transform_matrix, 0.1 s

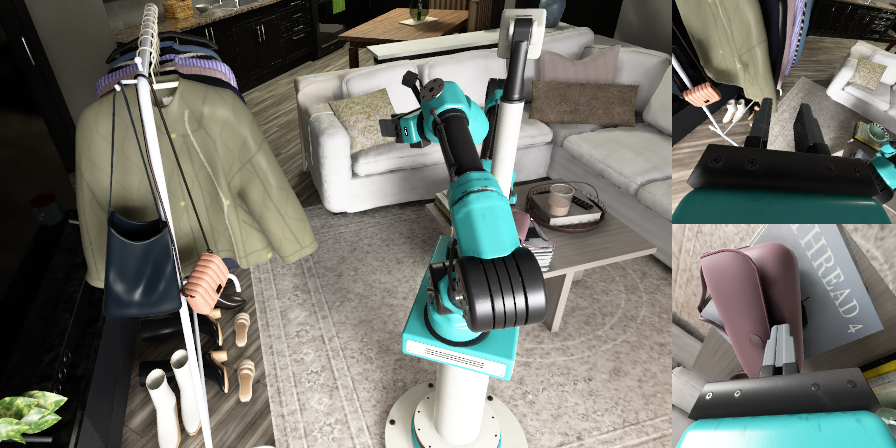R -37 -698 201, -20 21 -96, 98 -3 -21, 0. L 209 135 941, 87 -41 -27, -42 -91 -1, 29. Camera -84 1087 1360, 35 -75 -56, -92 -38 -7
right matrix: 0.071 0.978 -0.195 -0.037 0.977 -0.029 0.212 -0.698 0.202 -0.206 -0.957 0.201; gripper: 0.000
left matrix: 0.236 -0.424 0.875 0.209 -0.125 -0.906 -0.405 0.135 0.964 -0.013 -0.266 0.941; gripper: 0.029

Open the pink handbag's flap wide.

right matrix: 0.071 0.978 -0.195 -0.037 0.977 -0.029 0.211 -0.698 0.200 -0.205 -0.958 0.188
left matrix: 0.237 -0.424 0.874 0.209 -0.125 -0.906 -0.405 0.135 0.964 -0.014 -0.267 0.941
